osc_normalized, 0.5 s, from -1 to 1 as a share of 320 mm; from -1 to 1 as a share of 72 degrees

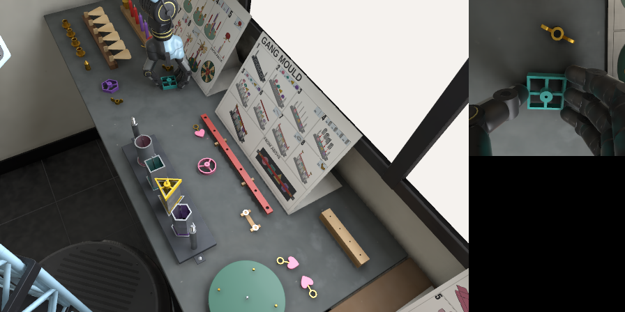R 687 -133 28, 1 -1 -100, 50 -87 2, 44, tips 0 -36 175, 30 30 177, 0 32 178, -30 31 177. Camera -172 -514 905, 57 9 -82, 23 -97 6

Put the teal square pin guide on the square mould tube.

[0.000, 0.000, 0.053, 0.000, 0.000, 0.000, 0.61, 0.000, 0.000, 0.000, 0.000, 0.000, 0.000, 0.000, 0.000, 0.000, 0.000, 0.000, 0.000]
